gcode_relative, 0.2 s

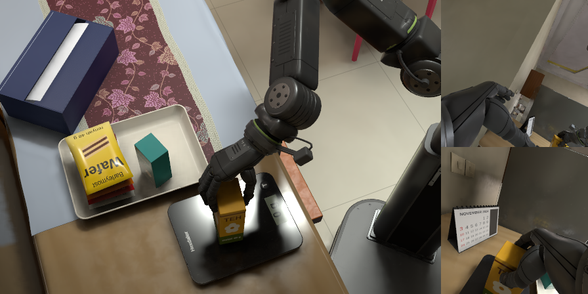R 490 -452 144, 39 11 -91, 60 -78 16, 40, tips 13 11 105, 17 64 105, 3 64 105, -10 63 102, -23 74 92. L 401 72 271, 7 -99 -13, -93 -2 -37, 81, tips 13 10 103, 18 -89 104, 3 -89 105, -11 -90 102, -24 -88 86. Camera 867 -301 1024, -46 -20 -86, -40 92 0

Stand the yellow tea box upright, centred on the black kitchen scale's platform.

T1 G91 G1 X-0.2 Y-1.2 Z-0.5 A0.0 B0.0 C0.0 S25.5
